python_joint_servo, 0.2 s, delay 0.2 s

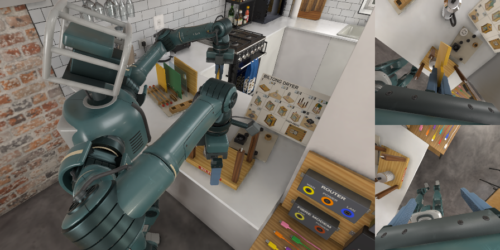R joints 150 46 -118 109 -48 96 -125, 357 -207 439, 0 0 -100, 0 -100 0, 110. L joints 122 54 -96 91 -71 108 -65, 452 300 415, 3 0 -100, 96 -26 2, 4. Torso joints 487. Base. Camera 280 -595 899, 3 76 -65, 100 -4 0
right.servo_j([2.609, 0.808, -2.060, 1.902, -0.840, 1.672, -2.187])
right.gripper.move(0.110)
left.servo_j([2.137, 0.936, -1.679, 1.595, -1.233, 1.887, -1.141])
left.gripper.move(0.004)
torso.move(0.487)
base.move(0.000, 0.000, 0.000)

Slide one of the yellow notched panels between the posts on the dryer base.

right.servo_j([2.609, 0.809, -2.060, 1.902, -0.840, 1.671, -2.187])
left.servo_j([2.063, 0.645, -1.652, 1.403, -1.224, 1.829, -1.223])
left.gripper.move(0.000)
